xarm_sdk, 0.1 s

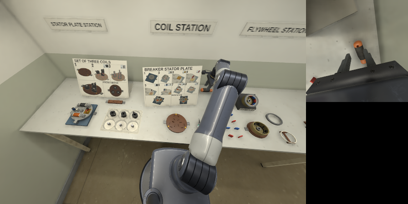R 685 -233 919, 12 1 -99, 99 3 12, 41. Base. Head 6 53. Camera 16 160 1531, 60 6 -80, 10 -100 0
arm.set_servo_cartesian([684.7, -233.3, 919.3, 173.2, -0.4, 92.0])
arm.set_gripper_position(317)
base.move(0.0, 0.0, 0.0)
head.move(5.6, 52.6)

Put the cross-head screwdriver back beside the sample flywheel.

arm.set_servo_cartesian([658.5, -234.0, 946.4, 172.7, 0.1, 91.0])
base.move(0.0, -0.1, 0.0)
head.move(5.5, 52.6)
